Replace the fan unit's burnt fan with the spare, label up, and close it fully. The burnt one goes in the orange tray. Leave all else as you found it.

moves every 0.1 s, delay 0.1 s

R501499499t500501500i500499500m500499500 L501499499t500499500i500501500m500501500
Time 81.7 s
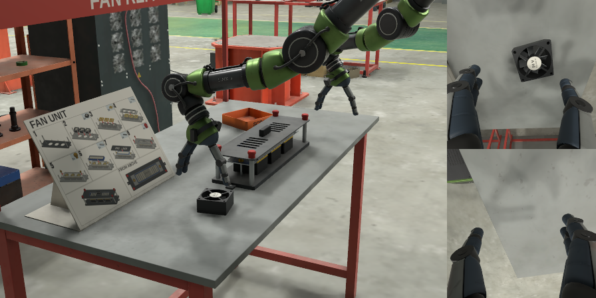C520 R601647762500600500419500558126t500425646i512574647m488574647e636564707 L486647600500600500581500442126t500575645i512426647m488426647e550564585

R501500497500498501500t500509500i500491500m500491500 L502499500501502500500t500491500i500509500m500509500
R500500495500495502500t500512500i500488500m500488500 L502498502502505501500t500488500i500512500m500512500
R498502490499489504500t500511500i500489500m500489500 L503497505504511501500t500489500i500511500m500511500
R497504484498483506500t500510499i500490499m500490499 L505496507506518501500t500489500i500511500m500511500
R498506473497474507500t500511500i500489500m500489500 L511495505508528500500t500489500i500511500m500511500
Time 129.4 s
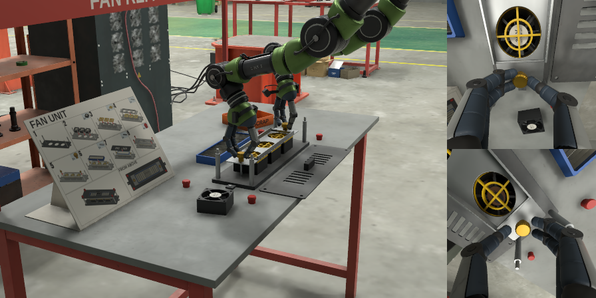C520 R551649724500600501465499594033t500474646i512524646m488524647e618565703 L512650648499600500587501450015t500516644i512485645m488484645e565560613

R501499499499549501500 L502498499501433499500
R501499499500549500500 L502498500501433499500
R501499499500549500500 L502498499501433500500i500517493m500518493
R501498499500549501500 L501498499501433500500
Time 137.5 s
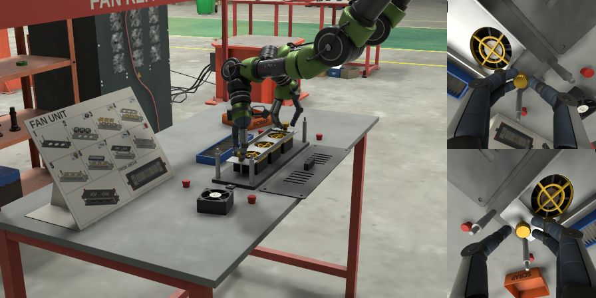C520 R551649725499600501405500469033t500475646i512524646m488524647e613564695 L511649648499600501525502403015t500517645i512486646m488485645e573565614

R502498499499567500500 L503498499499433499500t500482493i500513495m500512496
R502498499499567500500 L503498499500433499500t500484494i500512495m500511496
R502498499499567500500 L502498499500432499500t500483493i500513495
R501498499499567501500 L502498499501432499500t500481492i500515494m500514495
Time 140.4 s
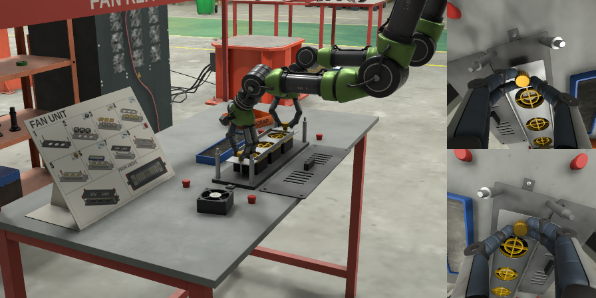C520 R551649725500600500600500491023t500478646i512517646m488519647e647580687 L512649648501600500438500578020t500522646i512485646m488485645e597580592

R501499499500438500500t500512496i500494498m500494498 L500499500501564501500t500505500m500493501
R501499499500434501500t500522491i500487495m500488495 L500498500501566500500t500503500
R501499499499432501500t500527487i500482492m500483492 L500498500501567500500t500501501m500497501
R502498499499432500500t500524489m500487494 L500497500501567500500
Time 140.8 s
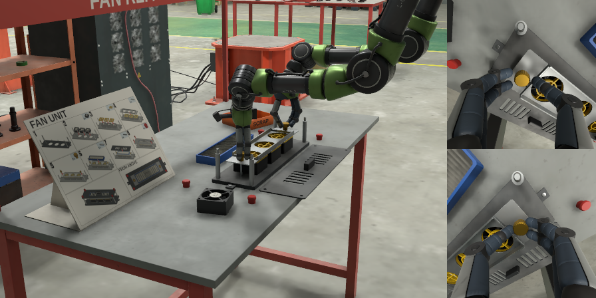C520 R551649724500600501584499554016t500481645i512515646m488513645e641578692 L512649648500600499503501600032t500526645i512477646m488478646e588578594

R502498499499432500500i500480492 L501497500501567500500t500499500m500499500
R502498499499432499500 L502497500500567499500m500499500
R502498499499432499500i500480491m500488495 L502498499499567499500
R502498499499433499500 L501498498499567499500
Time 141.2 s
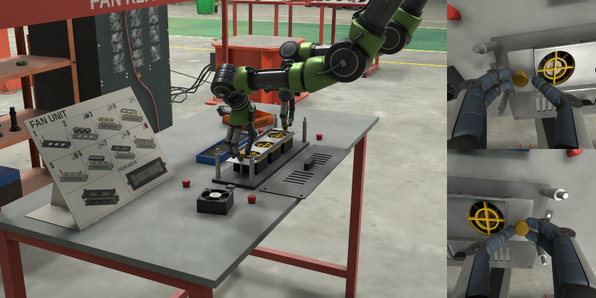C520 R551649724499600501521499598014t500482645i512515646m488512644e629572700 L512649649499600500571501570033t500526645i512476646m488476646e576571599

R502498499499433499500 L501498498499566500500
R502498498499433499500 L502498498499566500500
R503497498500433499500 L502498498499567500500
R503497498500432499500 L502498499499567500500
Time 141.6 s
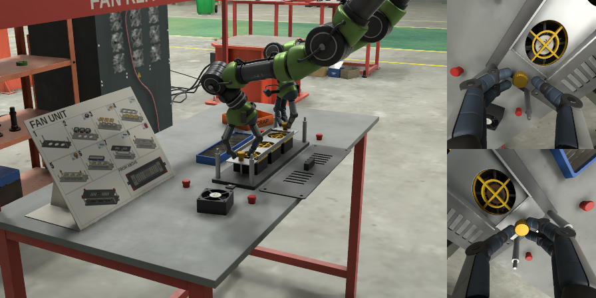C520 R551649725499600501447499585014t500483644i512516646m488512644e616563703 L512649648499600501600501501032t500525645i512476646m488476646e566563608

R503498498500432499500 L501498498499567500500
R503498498500432499500 L501498498499567500500
R503498498500432499500t500520491 L501498498499567500500
R503498498501432499500 L502498498499567501500
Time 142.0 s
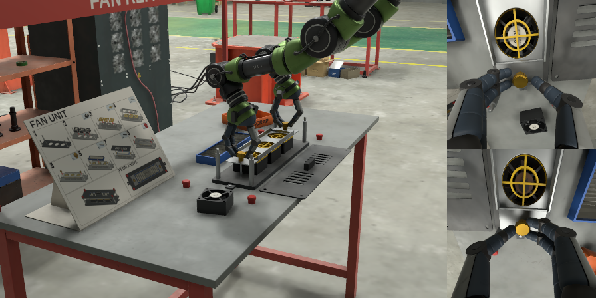C520 R551649725499600500403499524014t500484644i512516646m488513645e610560700 L511649648500600501573501432032t500525645i512476646m488476646e566560614

R503498497501432499500 L502498498499566501500
R503498497501432500500 L502498498499566501500
R503498497501432500500 L501498498499567501500
R504498497501432500500 L501498498500567501500
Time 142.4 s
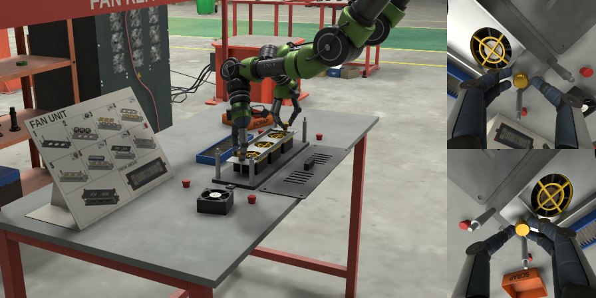C520 R551649725499600499414499449014t500483644i512516646m488513645e616566693 L511649648501600501506501400032t500525645i512476646m488476646e575567613

R504498498502432500500 L501498499500567501500
R504498498502432500500 L501499499500567501500
R504498498502432500500 L501499499500567502500
R504498498501432501500 L502499499501567502500
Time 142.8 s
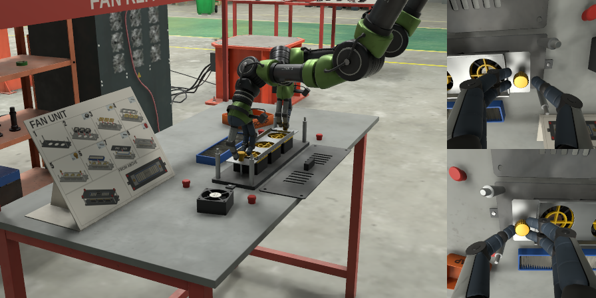C520 R550649725500600499474499404014t500483645i512516646m488513645e629574688 L511649648501600500435501424032t500525645i512476646m488476646e587574606

R504498498501432501500 L502498499501566501500
R505498499501432501500 L501498500501566501500
R504498499501437502500t500521491i500481492m500489496 L501498501501562501500
R504498500501445502500i500482492 L500498500502554502500
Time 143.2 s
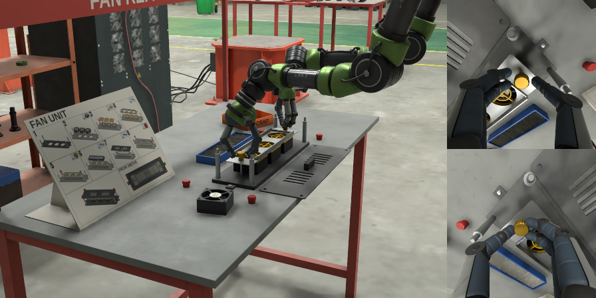C520 R550649725501600499549499413014t500482645i512514646m488512645e641579686 L511649648502600499400502491032t500525645i512476646m488476646e596579597

R503498501501460502500m500490496 L500498501502539502500
R503498501501477502500 L500499500501522502500
R503498501500490502500 L500498500501510501500
L501499500
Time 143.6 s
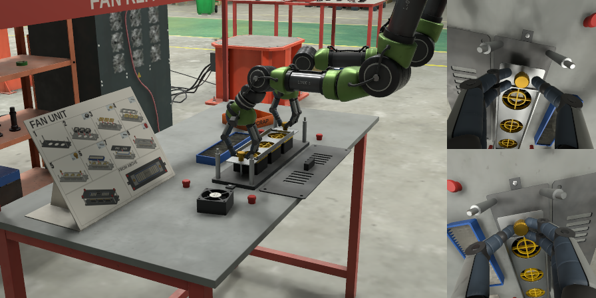C520 R551649724501600501586500448014t500481645i512514646m488511645e646580686 L511649648500600500409500541032t500525645i512476646m488476646e598580593

Rt500520491i500483493m500491496
hold
R503498501500501501500t500515494i500487495m500493497 L502499500500499500500t500496500i500503500m500504500
R503498501500505501500t500505498i500496498m500498499 L502499500500496500500t500493500i500507500m500507500
